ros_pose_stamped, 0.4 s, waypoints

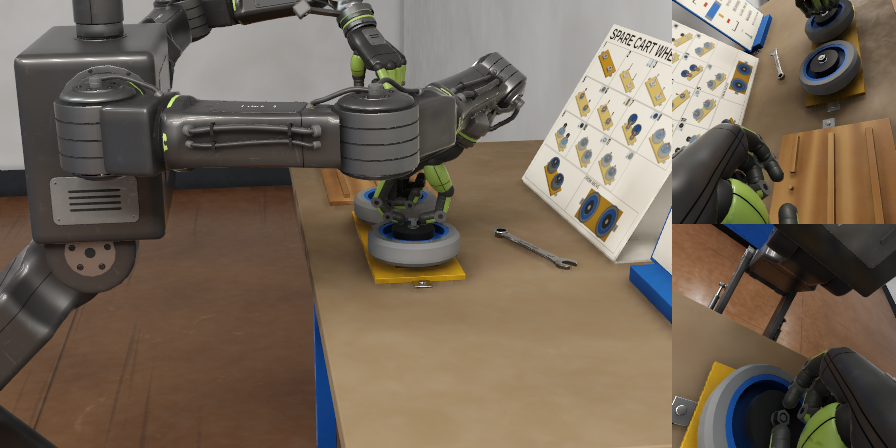R 426 -59 47, 0 2 -100, -97 26 1, 8, tips 17 31 106, 18 63 108, 7 44 74, -10 40 66, -21 39 60. L 425 370 119, -1 -1 -100, -50 86 0, 11, tips 17 -28 106, 17 -66 108, 6 -44 74, -9 -40 66, -21 -39 59. Base. Camera 206 -1454 508, 8 95 -31, 100 -9 -2
right_pose: {position: {x: 0.4261, y: -0.0594, z: 0.0475}, orientation: {x: -0.610, y: 0.792, z: 0.009, w: 0.005}}
right_gripper: {position: 0.0077}
right_thumb: {thumb_x: 0.0175, thumb_y: 0.0307, thumb_z: 0.1061}
right_index: {index_x: 0.0177, index_y: 0.0631, index_z: 0.1077}
right_middle: {middle_x: 0.0066, middle_y: 0.0437, middle_z: 0.0742}
right_ring: {ring_x: -0.0099, ring_y: 0.0400, ring_z: 0.0660}
right_little: {little_x: -0.0215, little_y: 0.0392, little_z: 0.0596}
left_pose: {position: {x: 0.4252, y: 0.3702, z: 0.1191}, orientation: {x: 0.261, y: -0.965, z: 0.003, w: 0.005}}
left_gripper: {position: 0.0115}
left_thumb: {thumb_x: 0.0174, thumb_y: -0.0284, thumb_z: 0.1062}
left_index: {index_x: 0.0174, index_y: -0.0660, index_z: 0.1076}
left_middle: {middle_x: 0.0059, middle_y: -0.0438, middle_z: 0.0740}
left_ring: {ring_x: -0.0095, ring_y: -0.0398, ring_z: 0.0656}
left_little: {little_x: -0.0210, little_y: -0.0394, little_z: 0.0593}
base: {forward: 0.0000, left: 0.0000, turn_left: 0.000}

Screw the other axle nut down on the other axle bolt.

right_pose: {position: {x: 0.4246, y: -0.0609, z: 0.0477}, orientation: {x: -0.849, y: 0.529, z: 0.000, w: 0.002}}
right_thumb: {thumb_x: 0.0176, thumb_y: 0.0301, thumb_z: 0.1068}
right_index: {index_x: 0.0173, index_y: 0.0629, index_z: 0.1076}
right_middle: {middle_x: 0.0065, middle_y: 0.0438, middle_z: 0.0744}
right_ring: {ring_x: -0.0099, ring_y: 0.0400, ring_z: 0.0661}
right_little: {little_x: -0.0211, little_y: 0.0393, little_z: 0.0591}
left_pose: {position: {x: 0.4250, y: 0.3702, z: 0.1193}, orientation: {x: 0.261, y: -0.965, z: 0.003, w: 0.005}}
left_gripper: {position: 0.0116}
left_thumb: {thumb_x: 0.0179, thumb_y: -0.0280, thumb_z: 0.1066}
left_index: {index_x: 0.0173, index_y: -0.0658, index_z: 0.1074}
left_middle: {middle_x: 0.0058, middle_y: -0.0431, middle_z: 0.0736}
left_ring: {ring_x: -0.0095, ring_y: -0.0399, ring_z: 0.0650}
left_little: {little_x: -0.0217, little_y: -0.0395, little_z: 0.0587}
base: {forward: 0.0002, left: 0.0002, turn_left: 0.000}
